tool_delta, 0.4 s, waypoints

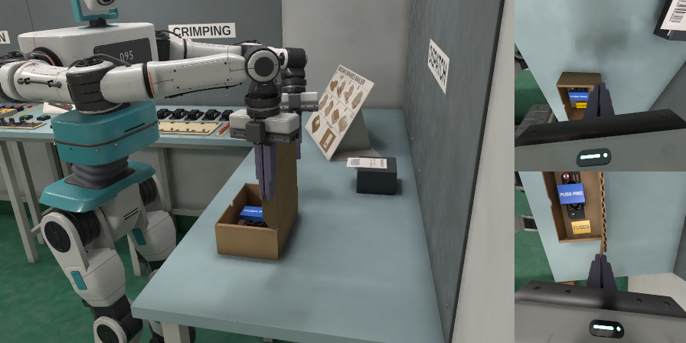R 2 381 806, 0 100 0, 88 0 -48, 2. L 84 416 1114, -2 93 -36, 100 -1 -6, 2. Base. Camera 564, -2 38 92, 100 5 0

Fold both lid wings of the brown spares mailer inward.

R509474500500500578498 L486459506472501427498 B500500500
